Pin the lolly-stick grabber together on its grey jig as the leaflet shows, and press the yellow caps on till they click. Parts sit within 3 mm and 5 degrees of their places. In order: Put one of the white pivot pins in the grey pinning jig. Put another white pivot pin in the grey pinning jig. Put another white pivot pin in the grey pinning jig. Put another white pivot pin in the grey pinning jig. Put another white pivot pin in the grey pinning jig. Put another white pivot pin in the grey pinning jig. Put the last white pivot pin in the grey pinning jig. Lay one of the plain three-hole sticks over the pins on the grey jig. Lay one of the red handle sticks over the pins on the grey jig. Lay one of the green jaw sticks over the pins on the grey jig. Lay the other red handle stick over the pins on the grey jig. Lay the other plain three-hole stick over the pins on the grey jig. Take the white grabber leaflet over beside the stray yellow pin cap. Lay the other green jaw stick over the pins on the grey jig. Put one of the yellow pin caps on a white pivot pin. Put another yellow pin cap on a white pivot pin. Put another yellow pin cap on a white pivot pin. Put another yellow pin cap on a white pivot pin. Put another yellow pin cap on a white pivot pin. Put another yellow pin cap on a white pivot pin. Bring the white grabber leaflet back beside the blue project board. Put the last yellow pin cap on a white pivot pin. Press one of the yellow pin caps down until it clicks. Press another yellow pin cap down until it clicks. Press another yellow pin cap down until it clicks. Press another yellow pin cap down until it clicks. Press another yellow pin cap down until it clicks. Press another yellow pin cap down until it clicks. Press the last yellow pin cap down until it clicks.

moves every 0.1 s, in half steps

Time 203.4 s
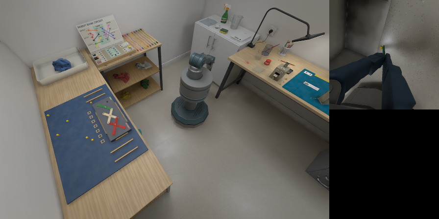C556 R632915637479597515579525445002e629762604

hold
hold
hold
hold
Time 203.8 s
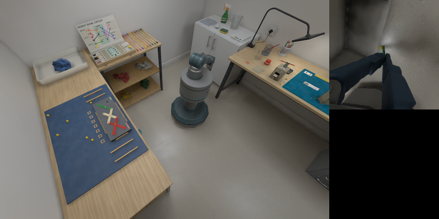C556 R632915637479597515579526445002e629762604

hold
hold
hold
hold
R497498494
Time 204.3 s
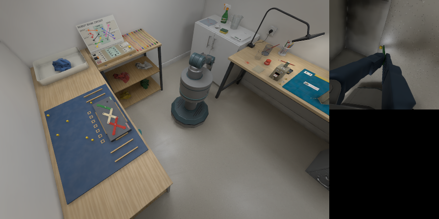C556 R632915637479597515579526445002e629762604

R495496491
R493496491
R494496497
R492498501
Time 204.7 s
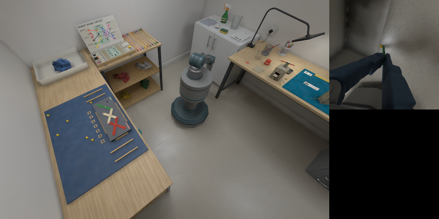C556 R631915636479597515579526444002e629762604

R492498503
R492496503
R492494503
R494492503
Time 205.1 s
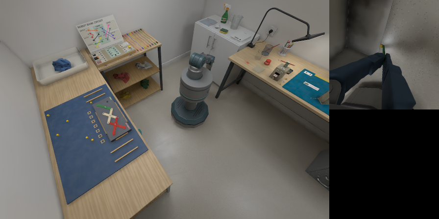C556 R630915636479597515579526445002e628761605

R494492503
R494494503
R494494503
R494494503
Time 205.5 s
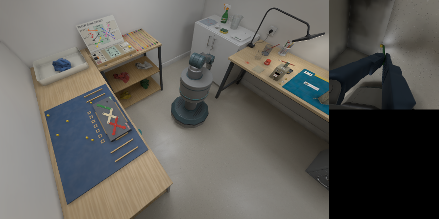C556 R629914637479597515579526445002e628760606

R495494505
R492496503
R492496503
R490498503
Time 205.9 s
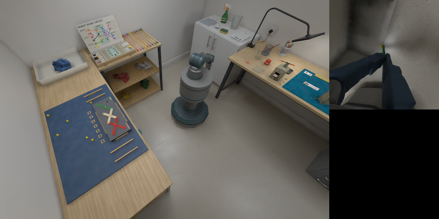C556 R628914638479597515579526445002e627760607

R491498505
R492498503
R496496503
R498496500
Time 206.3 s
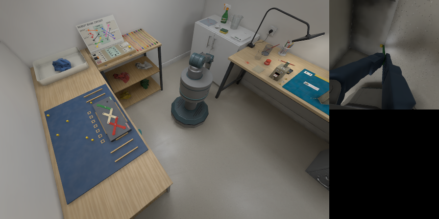C556 R626914639479597515579526445002e626760607

hold
hold
hold
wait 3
R494498503
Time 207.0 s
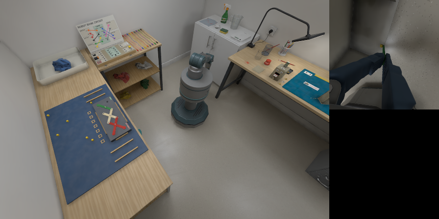C556 R626914639479597515579526445002e626760607

R491498505
R489498506
R491498505
R489498506
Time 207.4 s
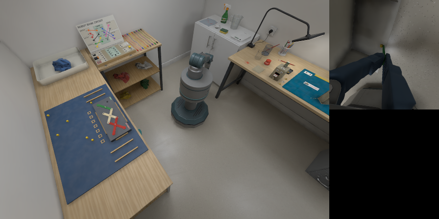C556 R624914640479597515579525445002e624760608

R489496506
R491496505
hold
R498498500
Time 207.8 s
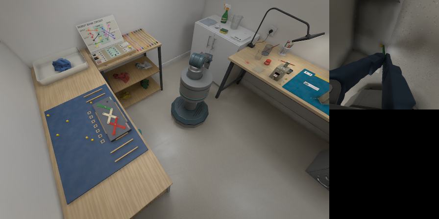C556 R623914641479597515579525445002e623760609

hold
hold
hold
hold
R507494493
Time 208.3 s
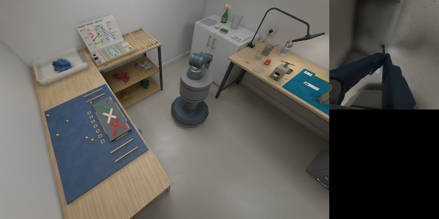C556 R623914641479597515579526445002e623760609

R516490488
R524486483
R527480478
R533468475
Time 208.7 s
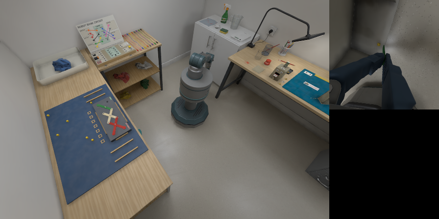C556 R627912638479597515579526445002e627758608

R534456471
R530456472
R525460474
R516472482
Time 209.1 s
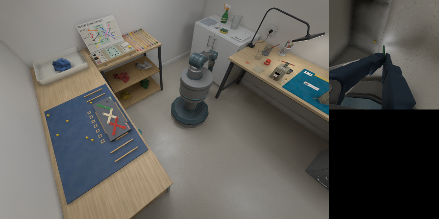C556 R633905634479597515579526445002e635749607

R510480488
hold
R502494498
hold
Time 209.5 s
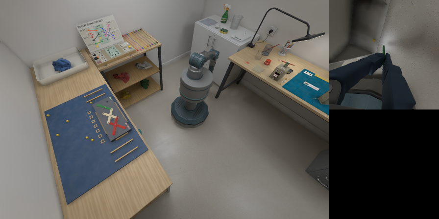C556 R635902632479597515579526445002e637746607

hold
hold
R498490498
R498478498
R500458500
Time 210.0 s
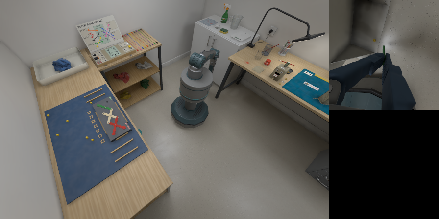C556 R635899632479597515579526445002e637744607

R500440500
R500418500
R497402496
R497388496
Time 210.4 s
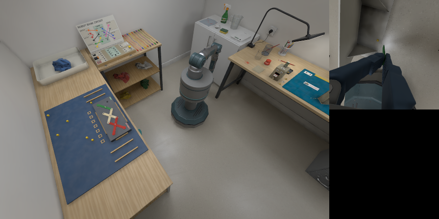C556 R635882632480597515579525444002e640729610

R497384496
R496382499498500502500
R494382499
R492382499
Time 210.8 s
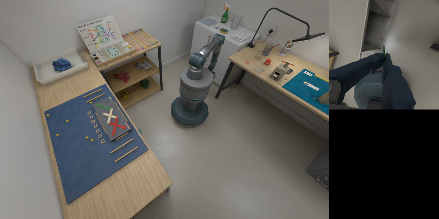C556 R635859632480597515579525444002e640705611

R492382497
R488382498
R484382498
R480384501
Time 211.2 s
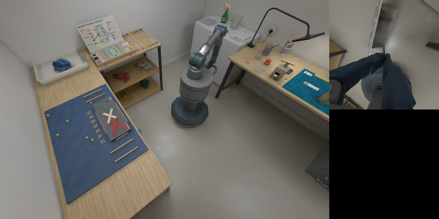C556 R633835632480597515579525444002e636682609

R478386501
R474386502
R472386502
R472384504
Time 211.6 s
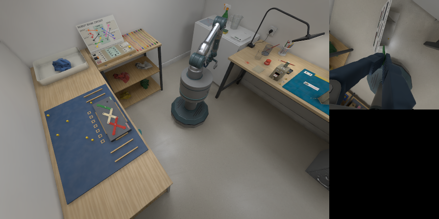C556 R628812633480597515579525444002e628660603

R474386504500496502500
R477384505500486502500
R478384505500474502500
R480384505498464500500
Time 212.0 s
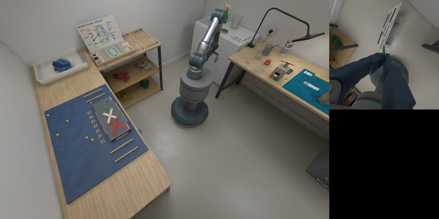C556 R623789634478597513585526454002e617642594

R484384504498456500500
R488382504498454500500
R492382503498454500500
R494382499498456498500
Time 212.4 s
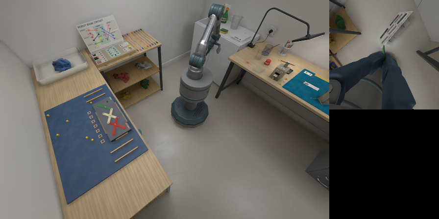C556 R621768635475597506595525479002e607629583

R496382499499456496500
R501382494499458492500
R505382493498456488500
R507382491500458486500
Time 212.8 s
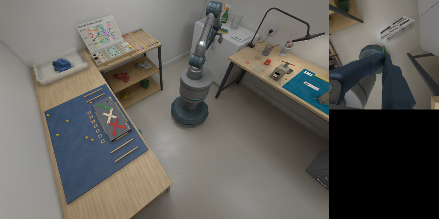C556 R621742634482598498597519513002e597620571

R507382491500458488500
R509380491502460488500
R509382491502460488500
R509388491504462487500
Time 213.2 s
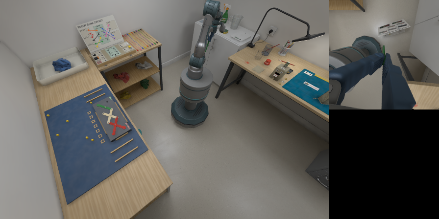C556 R622718632491600497591509540002e589615559

R509396491505464489500
R507408493505468491500
R505422493503474492500
R503438495503480494500
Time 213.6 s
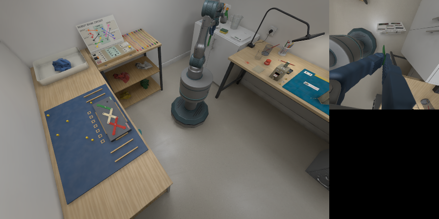C556 R623701631498600499581502558002e584612550

R503450495503484495500
R503466495502488498500
R503478495
R502490498500498500500
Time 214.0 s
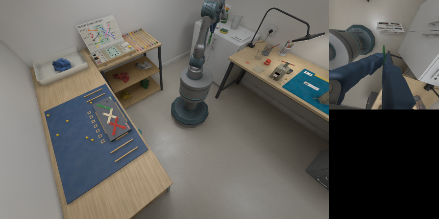C556 R624695631500600500577501564002e582612548

hold
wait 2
R500496498
R500486498e500490500
R500470498e500474500
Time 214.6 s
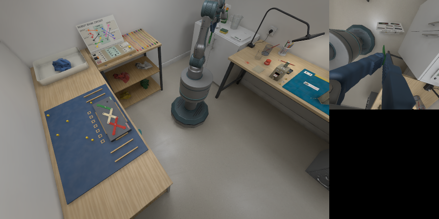C556 R624695631500600500577501564002e582611548

R500458498e500460500
R500456498e500456500
R500464498e500462500
R500478498e500478500
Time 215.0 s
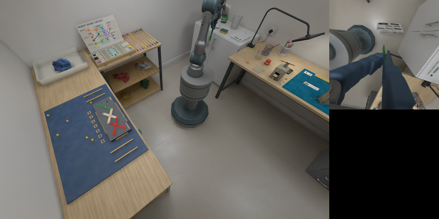C556 R624686631500600500577500564002e582603547

hold
hold
hold
hold
hold
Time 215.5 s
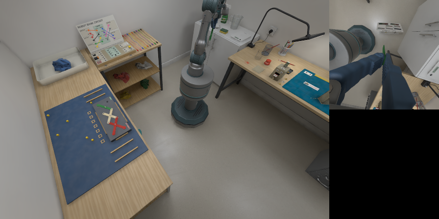C556 R623685631500600500577500564002e582602548

B501501504
B503504512
B506507524
B508510535
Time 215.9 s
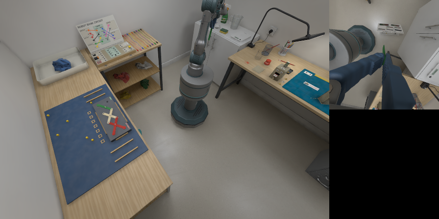C556 R619685631499600500575501567002e580602547

B511514545
B513517554
B515519563
B516521570
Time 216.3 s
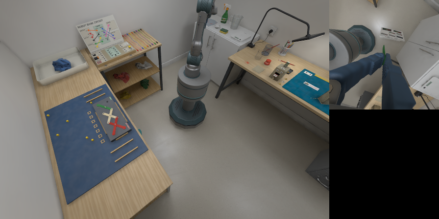C556 R595685633500600500564500577002e570602544

B517524576
B518526581
R501498496502500500500 B519526584
B520526585
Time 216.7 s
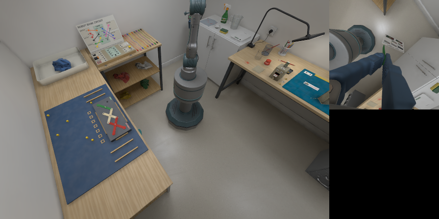C556 R560685629500600500545500589002e555602536

B520526584
B519526583
B518525580
B517524575
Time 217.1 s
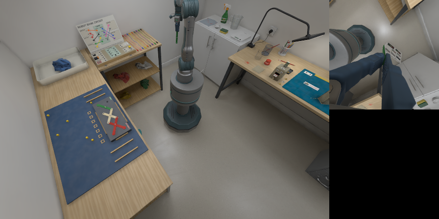C556 R529685618500600500526500597002e542602525

B516521569
B514519561
B512516553
B510513543
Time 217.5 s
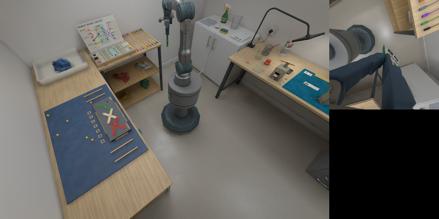C556 R501685602500600500505500600002e534602515

B508510533
B505507521
B503503510
B505502505
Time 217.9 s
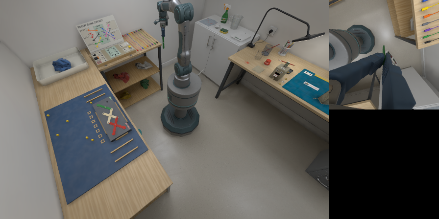C556 R493685595500600500499500600002e531602510

B513503509
B525507516
B536510523
B546514530
